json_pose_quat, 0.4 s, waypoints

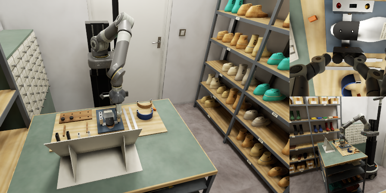R 666 47 127, 0 0 -100, -100 3 0, 30, tips 0 -28 175, 30 109 169, 0 25 178, -30 111 167. Base. Camera 1594 -71 858, -80 25 -55, 27 96 4
{"arm": {"position": [0.666, 0.047, 0.127], "rotation": [0.001, -0.695, 0.719, 0.001], "gripper": 0.030, "thumb": [0.000, -0.028, 0.175], "index": [0.030, 0.109, 0.169], "middle": [0.000, 0.025, 0.178], "ring": [-0.030, 0.111, 0.167]}, "base": [0.000, 0.000, 0.000]}

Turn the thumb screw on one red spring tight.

{"arm": {"position": [0.666, 0.046, 0.126], "rotation": [0.000, -0.909, 0.417, 0.001], "index": [0.030, 0.124, 0.158], "ring": [-0.030, 0.124, 0.157]}}
